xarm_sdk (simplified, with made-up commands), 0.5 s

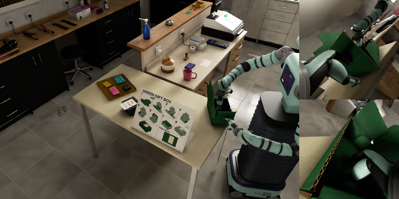R 445 -42 875, 7 -1 -100, 16 99 0, 29, tips 13 18 104, 18 60 105, 3 60 105. L 397 151 917, 25 -59 -77, -51 59 -62, 53, tips 12 -6 105, 18 -71 106, 4 -72 105. Base. Camera 728 1325 2113, 14 -74 -65, -99 -16 -2
right.set_servo_cartesian([445.2, -41.5, 875.3, -179.8, 4.0, 170.8])
right.set_gripper_position(307)
right.move_thumb(12.6, 18.4, 104.3)
right.move_index(17.8, 60.1, 105.0)
right.move_middle(3.4, 60.2, 105.5)
left.set_servo_cartesian([396.8, 151.4, 916.7, -141.1, -8.7, -146.0])
left.set_gripper_position(560)
left.move_thumb(12.3, -6.1, 104.7)
left.move_index(18.1, -71.3, 105.5)
left.move_middle(3.6, -72.4, 105.2)
base.move(0.0, 0.0, 0.0)

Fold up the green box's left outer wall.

right.set_servo_cartesian([444.9, -43.8, 863.0, -178.3, 4.0, 170.9])
right.set_gripper_position(363)
right.move_thumb(12.6, 17.5, 104.3)
right.move_index(17.8, 69.0, 107.1)
right.move_middle(3.4, 60.0, 105.5)
left.set_servo_cartesian([407.1, 147.4, 919.4, -140.5, 0.4, -152.6])
left.set_gripper_position(577)
left.move_index(18.9, -75.0, 104.5)
left.move_middle(3.6, -72.5, 105.2)
base.move(0.1, 0.0, 0.0)
